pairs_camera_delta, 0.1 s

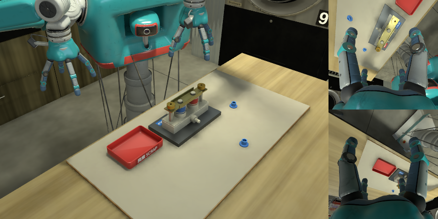R -272 -84 886, 0 81 58, 85 -31 42, 126, tips 0 -73 123, 72 0 123, 0 72 123, -72 0 123. L 82 -185 927, 0 81 59, -85 31 -42, 126, tips 0 73 123, 73 0 123, 0 -73 123, -73 0 123. Base. Camera 1477, -1 -81 -58

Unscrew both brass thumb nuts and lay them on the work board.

R: position x=+0 y=+19 z=+14 rotation rx=+0.0 ry=+0.1 rz=-0.1 | L: position x=+0 y=+18 z=+13 rotation rx=-0.1 ry=+0.0 rz=+0.0 | base forward=+0 left=+0 turn_left=+0.0
